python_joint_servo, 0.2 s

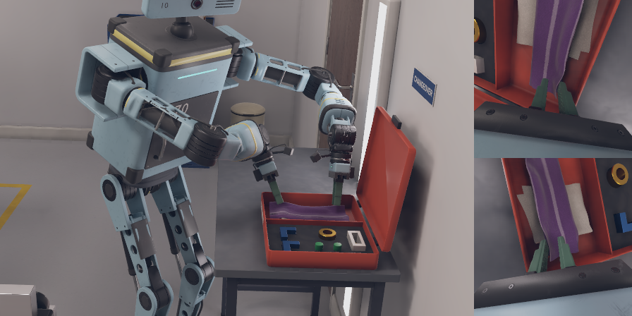R joints 89 -6 -105 96 -139 88 65, 393 110 49, 50 1 -87, 62 -71 34, 20. L joints 89 49 -92 93 -99 55 -96, 528 232 47, 18 -30 -94, -61 71 -34, 20. Torso joints 471. Base. Camera 1429 -1383 887, -59 72 -36, 77 64 4
right.servo_j([1.555, -0.104, -1.841, 1.675, -2.433, 1.535, 1.127])
right.gripper.move(0.020)
left.servo_j([1.546, 0.863, -1.598, 1.630, -1.723, 0.957, -1.678])
left.gripper.move(0.020)
torso.move(0.471)
base.move(0.000, 0.000, 0.000)

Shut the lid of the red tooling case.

right.servo_j([1.558, -0.110, -1.817, 1.686, -2.413, 1.542, 1.129])
left.servo_j([1.566, 0.880, -1.601, 1.657, -1.725, 0.997, -1.662])
